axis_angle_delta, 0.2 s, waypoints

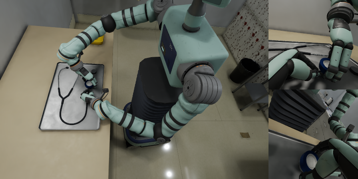R 468 -26 839, 0 0 -100, -75 66 0, 57, tips 12 4 105, 18 74 105, 4 74 106. L 474 12 821, -9 -83 -55, -99 11 0, 0, tips 13 -35 105, 14 -47 106, 5 -38 52. Base. Camera 396 479 1561, -20 -51 -83, -98 16 13

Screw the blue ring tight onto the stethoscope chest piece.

right rotation: -0.01 0.00 1.00 36.7; gripper: 5.8; thumb: 0.1 0.0 0.0; index: 0.0 0.0 0.0; middle: 0.0 0.0 0.0
left position: 0.0 0.0 0.0; rotation: 0.09 -0.14 0.99 0.9; thumb: 0.7 -4.1 -2.9; index: 1.1 4.3 -3.2; middle: 0.0 0.1 0.1
base: 0.0 0.0 0.1
